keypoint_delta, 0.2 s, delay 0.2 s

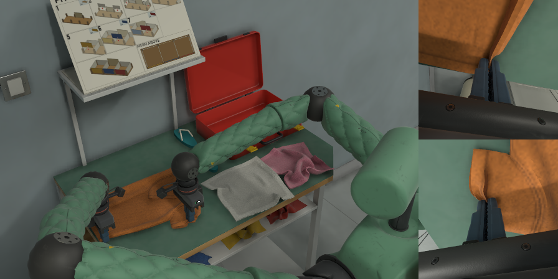R -101 1163 1202, 1 100 0, -56 0 83, 2. L -364 1163 1121, 0 100 0, 56 0 -83, 3. Camera 1978, -2 58 81, 100 3 0

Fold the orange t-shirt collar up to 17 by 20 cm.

R488465518505498489511501481 L492482512507499489512501481
